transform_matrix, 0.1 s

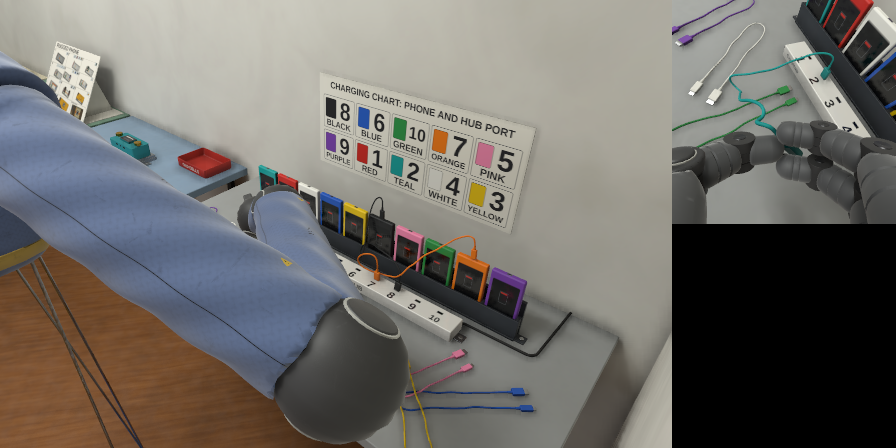R 567 -159 994, 41 55 -73, 89 -41 19, 0, tips 0 -12 160, 15 3 159, -15 4 158. Base. Camera 39 -950 1661, 58 61 -54, 73 -69 1
matrix: 0.198 0.892 0.407 0.567 0.726 -0.412 0.551 -0.159 0.659 0.186 -0.729 0.994; gripper: 0.000; thumb: 0.000 -0.012 0.160; index: 0.015 0.003 0.159; middle: -0.015 0.004 0.158
base: 0.000 0.000 0.000

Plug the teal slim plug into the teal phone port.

matrix: 0.225 0.931 0.288 0.563 0.834 -0.337 0.437 -0.196 0.504 0.142 -0.852 0.979; thumb: 0.000 -0.005 0.155; index: 0.015 -0.002 0.157; middle: -0.015 0.005 0.158
